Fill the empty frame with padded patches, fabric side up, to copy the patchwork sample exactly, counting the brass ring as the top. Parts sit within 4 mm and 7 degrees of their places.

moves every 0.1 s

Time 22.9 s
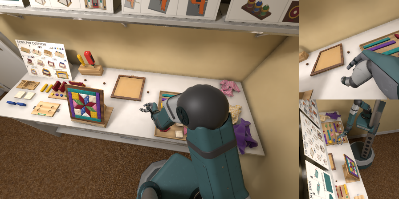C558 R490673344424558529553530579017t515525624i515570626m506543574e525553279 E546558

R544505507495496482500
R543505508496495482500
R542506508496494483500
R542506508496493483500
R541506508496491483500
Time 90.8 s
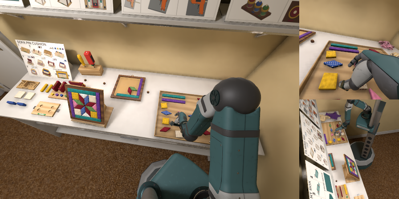C558 R541692331460588525553500585035t515512624i515581626m507543574e549559289 E546558

R500507501
R501512501
R501513501
R500512500
R496507499500499500500
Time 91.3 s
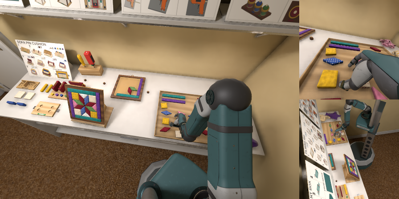C558 R541697331460588525553500585035t515512624i515581626m507543574e549564293 E546558

R493502499500498500500
R490500499500497500500
R489500499500497500500
R491500499500498500500
R493500500500498500500
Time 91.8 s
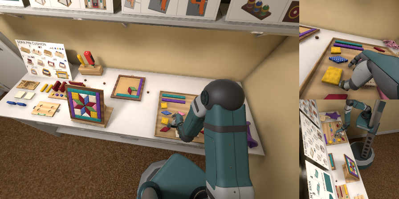C558 R536698331459588523549500587035t515512624i515581626m507543574e546565294 E546558

R496500500
hold
hold
R500493500t501500500
R499487500
